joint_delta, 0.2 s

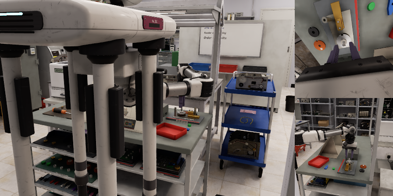R joints 50 89 -85 86 88 -96 127, 808 -71 89, 0 -1 -100, -100 2 0, 33. Torso joints 664. Base. Camera -631 -473 514, 89 39 -25, 41 -91 1

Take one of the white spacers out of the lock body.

R502481488502482513500500
